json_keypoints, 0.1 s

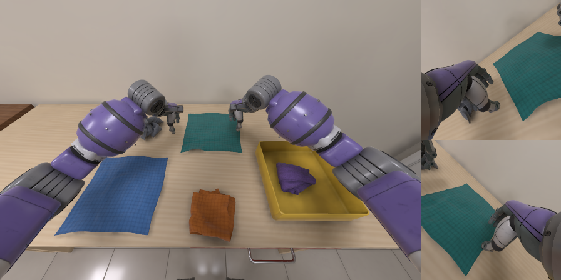R 619 -103 902, 0 0 -100, 97 23 0, 49, tips 15 15 125, 21 79 125, 4 79 126, -12 79 122. L 606 149 899, 1 0 -100, -100 2 -1, 48, tips 15 -15 124, 21 -79 125, 4 -79 125, -13 -79 122. Base. Head 0 48. Camera 172 0 1292, 67 0 -74, 0 -100 0
{"right": {"points": [618.6, -102.8, 1021.7, 585.6, -110.8, 901.5, 652.6, -94.7, 901.8], "thumb": [14.5, 14.9, 124.6], "index": [21.3, 78.9, 125.4], "middle": [4.0, 78.8, 125.6], "ring": [-12.5, 79.3, 122.0]}, "left": {"points": [604.5, 149.1, 1019.0, 571.7, 149.7, 898.6, 640.1, 148.6, 899.4], "thumb": [15.0, -15.3, 124.1], "index": [21.4, -78.7, 125.2], "middle": [4.2, -78.7, 125.1], "ring": [-12.5, -79.1, 121.6]}, "base": [0.0, 0.0, 0.000], "head": [0.002, 0.837]}

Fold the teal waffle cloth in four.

{"right": {"points": [632.4, -102.5, 1011.1, 598.9, -108.1, 890.8, 668.0, -96.8, 891.4], "thumb": [14.7, 15.1, 125.0], "index": [21.2, 79.0, 125.4], "middle": [4.0, 78.9, 125.6], "ring": [-12.5, 79.4, 122.0]}, "left": {"points": [621.0, 130.5, 1009.4, 588.2, 130.9, 888.9, 657.6, 130.3, 889.9], "thumb": [15.0, -15.0, 124.1], "index": [21.4, -78.8, 125.2], "middle": [4.2, -79.4, 125.1], "ring": [-12.5, -79.3, 121.7]}}
